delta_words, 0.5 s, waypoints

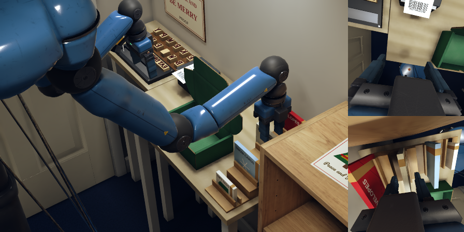R 195 1126 1223, 0 100 0, -85 0 -53, 40. L -180 1113 1569, 9 99 6, 54 0 -84, 94. Base. Camera 1284, -5 65 76, 100 7 0

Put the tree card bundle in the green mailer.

R down 13 near 1 tipaway 0 close 32 L right 0 B500500500
